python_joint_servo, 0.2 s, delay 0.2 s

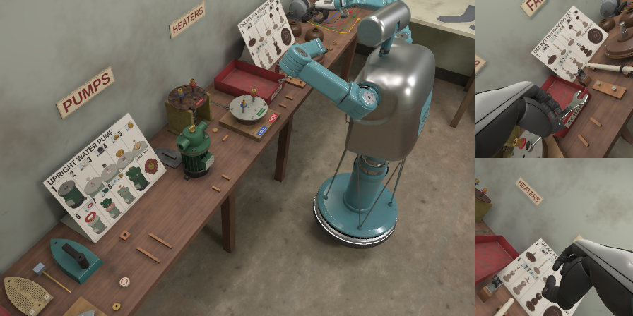R joints 103 74 -66 129 63 -65 48, 536 -270 334, 41 8 -91, 89 19 42, 5, tips 18 32 106, 18 62 108, 6 43 74. L joints 132 18 -111 118 68 -65 95, 488 5 205, 5 -1 -100, -97 24 -5, 8, tips 14 -34 124, 25 -58 125, 7 -58 126. Torso joints 215. Base. Camera -140 1494 1347, 36 -57 -74, -84 -54 0
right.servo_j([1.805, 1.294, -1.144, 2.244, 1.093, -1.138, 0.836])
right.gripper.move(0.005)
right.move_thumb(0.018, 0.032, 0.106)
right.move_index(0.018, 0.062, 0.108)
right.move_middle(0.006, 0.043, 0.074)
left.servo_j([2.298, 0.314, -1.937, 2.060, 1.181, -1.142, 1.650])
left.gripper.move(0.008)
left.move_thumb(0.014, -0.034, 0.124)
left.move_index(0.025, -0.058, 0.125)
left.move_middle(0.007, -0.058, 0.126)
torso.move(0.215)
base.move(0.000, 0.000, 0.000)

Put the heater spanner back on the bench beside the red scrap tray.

right.servo_j([1.803, 1.295, -1.145, 2.246, 1.090, -1.136, 0.837])
right.move_thumb(0.018, 0.032, 0.107)
right.move_index(0.018, 0.061, 0.108)
right.move_middle(0.006, 0.043, 0.073)
left.servo_j([2.116, 0.254, -2.060, 2.057, 0.909, -1.127, 1.818])
left.gripper.move(0.000)
left.move_thumb(0.018, -0.055, 0.116)
left.move_index(0.022, -0.047, 0.122)
left.move_middle(0.006, -0.048, 0.121)
